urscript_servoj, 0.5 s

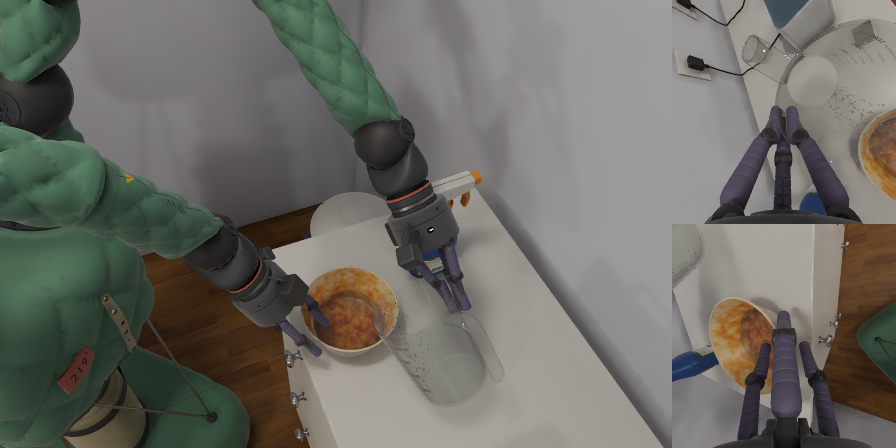R joints -40 27 63 76 -101 31 151, 467 149 61, 55 10 -83, -27 -92 -28, 45. L joints 14 17 36 84 73 16 39, 661 218 189, 64 -37 -68, -69 -67 -28, 7. Torso joints 177. Camera 669 -228 880, -24 57 -78, 92 40 1
servoj([-0.6986, 0.4780, 1.1008, 1.3210, -1.7553, 0.5356, 2.6427]) # right
rq_move(143) # right
servoj([0.2492, 0.2891, 0.6360, 1.4710, 1.2690, 0.2820, 0.6845]) # left
rq_move(237) # left
set_torso([0.177])

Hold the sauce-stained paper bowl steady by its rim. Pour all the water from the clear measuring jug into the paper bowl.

servoj([-0.7711, 0.3187, 1.0793, 1.4836, -1.6490, 0.5513, 2.6017]) # right
servoj([0.1664, 0.6500, 0.0493, 1.6339, 0.2977, 0.2873, 1.8009]) # left
rq_move(255) # left
